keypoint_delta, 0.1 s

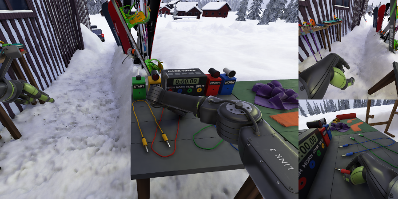R 162 426 592, 17 76 63, 96 1 -27, 3, tips 16 35 125, 16 64 126, 6 44 74, -10 40 66, -22 39 60. L -370 270 439, 40 76 51, 78 0 -62, 17, tips 15 -24 124, 15 -69 126, 6 -43 75, -10 -40 66, -22 -39 60. Base. Camera 1220, 0 54 84, 100 0 0

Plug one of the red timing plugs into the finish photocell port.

R499507501501501498492501500t500501500i500495499m500500500r500500500l500500500 L500500501503501496496501502t500500500i500499500m500500499r500500499l501500499 B500500500
